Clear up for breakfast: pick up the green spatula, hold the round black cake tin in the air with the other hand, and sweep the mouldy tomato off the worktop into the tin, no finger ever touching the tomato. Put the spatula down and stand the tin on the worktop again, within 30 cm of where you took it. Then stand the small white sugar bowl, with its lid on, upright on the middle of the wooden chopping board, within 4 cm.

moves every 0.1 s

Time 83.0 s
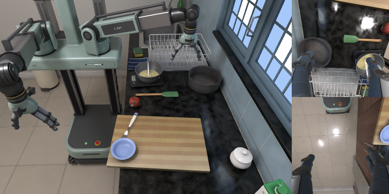C544 R393651367500600500600500503126t500425646i512574647m488574647e385596390 L553652486500600500400500497126t500575645i512426647m488426647e529597493

R499499500t500501500i500499500m500499500 L499499500t500499500i500501500m500501500
Rt500512500i500488500m500488500 L500501503500501498500t500488500i500512500m500512500
L502506507500503496500i500512500m500512500
Rt500511499i500489499m500489499 L505511512500505493500t500489500i500511500m500511500
Rt500507499i500490499m500490499 L507515516500507490500t500492499i500511499m500511499
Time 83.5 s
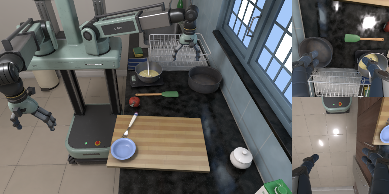C544 R393651367500600500600500503107t500437646i512562647m488562647e385595390 L554653488503600500400503500108t500563646i512438647m488438647e528599495

Rt500506500i500489500m500489500 L509518519500508489500t500494500i500511500m500511500
Rt500506500i500488500m500488500 L509520521500509487500t500494500i500511500m500511500
Rt500506500i500488500m500488500 L510521523499510487500t500494500i500512500m500512500
Rt500507500i500488500m500488500 L510521523499510487500t500493500i500512500m500512500
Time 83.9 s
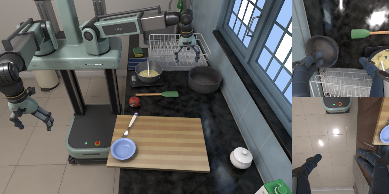C544 R393651367500600500600500503087t500444646i512549647m488549647e385595390 L557660494517599498402517509088t500556646i512451647m488451647e523605501

Rt500508500i500488500m500488500 L510521523498510487500t500492500i500512500m500512500
Rt500509500i500488500m500488500 L510521523498509486500t500492500i500512500m500512500
Rt500509500i500489500m500489500 L510521523497509486500t500491500i500511500m500511500
Rt500509500i500495500m500495500 L510521522497509486500t500491500i500505500m500505500
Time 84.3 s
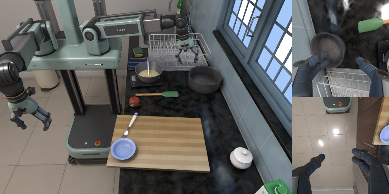C544 R393651367500600500600500503064t500454646i512535647m488535647e385595390 L561667502530595493407531519065t500547646i512464647m488464647e518613510

Rt500509500i500496500m500496500 L510522522497510487500t500491500i500505500m500505500
Rt500511500 L510522522497510487500t500489500
Rt500503499i500495499m500495499 L509521522496509487500t500497499i500505499m500505499
Rt500514497i500487497m500487497 L509521521496508487500t500486497i500513497m500513497
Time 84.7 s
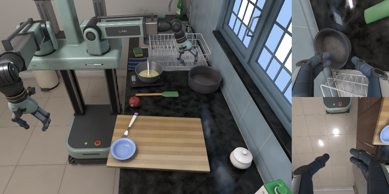C544 R393651367500600500600500503050t500464646i512531647m488531647e385595390 L565675509543589486415545528050t500536646i512469647m488469647e514622519

Rt500505499i500497499m500497499 L508520518496507488500t500495499i500504499m500504499
Rt500515497i500492498m500492498 L507521515496506489500t500485497i500508498m500508498
Rt500497502i500507502m500507502 L505520511497505492500t500502502i500493502m500493502
L503520508498503494500
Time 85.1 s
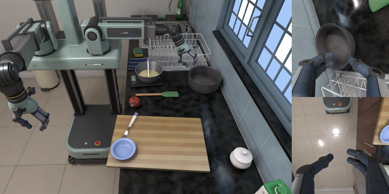C544 R393651367500600500600500503032t500475644i512524645m488524645e385595390 L568682514552583478424556531032t500525644i512476645m488476645e511630527

Rt500493502 L501515505t500507502
hold
hold
hold
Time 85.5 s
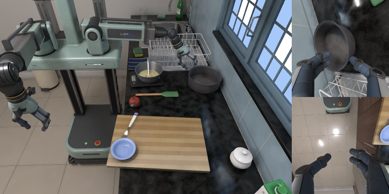C544 R393651367500600500600500503046t500468646i512531647m488531647e385595390 L568686515554581477426559532046t500532646i512469647m488469647e510634528

hold
hold
hold
L499498499
R498499499 L499497499
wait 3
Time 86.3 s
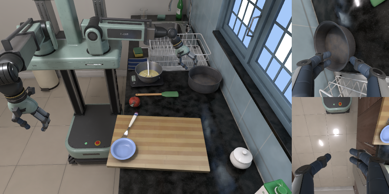C544 R393651367500600500600500503046t500468646i512531647m488531647e384595390 L568685515554581477426559532046t500532646i512469647m488469647e510634528

L499501500
L499512500
L499524500500501500500
L499535501
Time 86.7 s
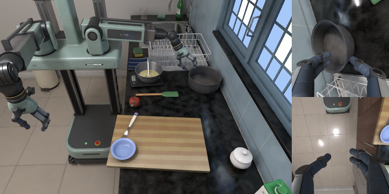C544 R393651367500600500600500503046t500468646i512531647m488531647e384595390 L568690515554581477426559532046t500532646i512469647m488469647e510636528

L499540501
L499538501
L499532500
L499520500
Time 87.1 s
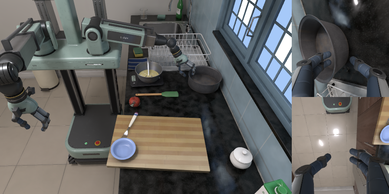C544 R393651367500600500600500503046t500468646i512531647m488531647e384595390 L568702515554581476426559532046t500532646i512469647m488469647e511646529

L499510500
hold
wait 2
Lt500495500i500506500m500506500
hold
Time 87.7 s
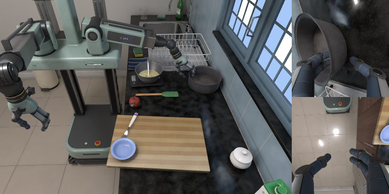C544 R393651367500600500600500503046t500468646i512531647m488531647e384595390 L568704515554581476426559532045t500532646i512470647m488470647e511649529

Lt500495500
Lt500495500i500506500m500506500
Lt500495500i500506500m500506500
Lt500495500i500506500m500506500
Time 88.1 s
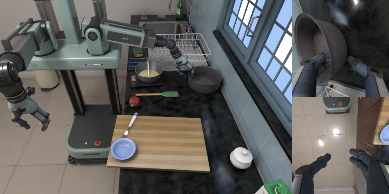C544 R393651367500600500600500503046t500468646i512531647m488531647e384595390 L568704515554581476426559532031t500525646i512477647m488477647e511648529

Lt500495500i500506500m500506500
Lt500495500i500506500m500506500
Lt500495500i500506500m500506500
Lt500495500i500506500m500506500
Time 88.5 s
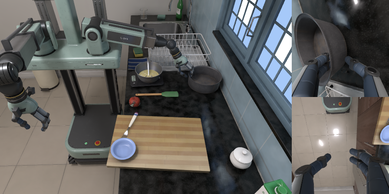C544 R393651367500600500600500503046t500468646i512531647m488531647e384595390 L568704515554581476426559532018t500519646i512484647m488484647e511648529

Lt500495500i500506500m500506500
Lt500495500i500501500m500501500
Lt500495500i500500499m500500499
Lt500495500
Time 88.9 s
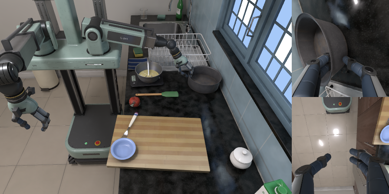C544 R393651367500600500600500503046t500468646i512531647m488531647e384595390 L568704515554581476426559532010t500514646i512487647m488487647e511648529

Lt500495500
Lt500495500
Lt500494497i500505498m500505498
Lt500483491i500514494m500514494
Lt500474483i500523489m500523489
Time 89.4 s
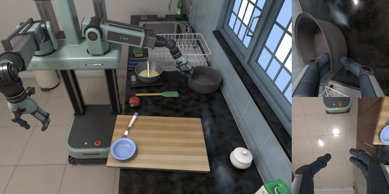C544 R393651367500600500600500503046t500468646i512531647m488531647e384595390 L568704515554581476426559533002t500507644i512488646m488488646e511648529

Lt500473482i500524488m500525488
Li500524488
Lt500476485m500524488
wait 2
R512501508500500498500 L499490499
R526502517500499496500 L498482499
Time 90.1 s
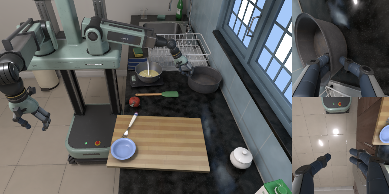C544 R394651368501600500600499503046t500468646i512531647m488531647e385595390 L568703515553581477426558533000t500505643i512488646m488488646e511648528

R542504527500498494500 L495473498500502499500
R550504533500498493500 L491469497499505499500
R555505536501498492500 L485471495499509499500t500477486i500526486m500525487
R557505537501498491500 L480478493499512499500
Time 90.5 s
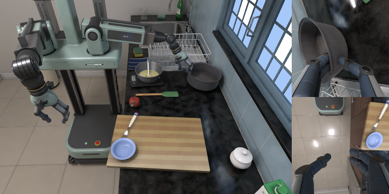C544 R411653378508600500600492505046t500468646i512531647m488531647e394597399 L565695514551582473427558537000t500504642i512487647m488489646e509641529

R558505538501498491500 L478487491499514499500t500479488i500527485
R559505538501498491500 L478494490499514498500
R559505538501498491500 L480499489499514498500
R559506538501498491500 L482500488500514499500
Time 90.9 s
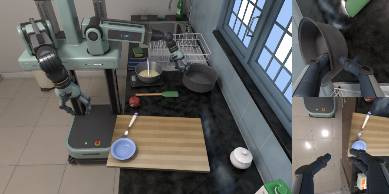C544 R431655390518598501598482507046t500468646i512531647m488531647e405599409 L559693511547581465434558548000t500505642i512487647m488489646e505640530

R558506537501498491500 L486500486500515499500
R558505537501498491500 L490498484499515499500
R558505537501498490500 L493495482499515499500
R558505538501498491500 L495492480499515499500
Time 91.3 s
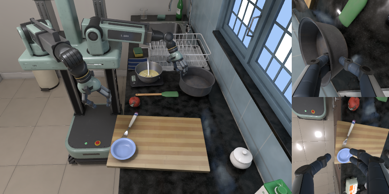C544 R451657403527596503596473509046t500468646i512531647m488531647e417602419 L555693505540582458443558558000t500505642i512487647m488489646e506640530

R558505538501497491500 L495489478499515499500t500480489i500528484m500525486
R558505538501497491500 L493487476498514498500
R558505537501498491500 L490486474498514498500
R557505537501498491500 L488485473498514499500
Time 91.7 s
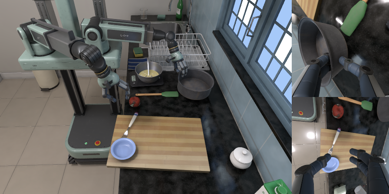C544 R470659415536593504592464511046t500468646i512531647m488531647e429605429 L553690497533581452453558566000t500505642i512488647m488489646e508638527

R558505537501498491500 L486485473499515499500
R558505538501498491500 L485485472499515499500
R558505538502498491500 L483486472499515499500
R558505538502498490500 L482487473499514499500
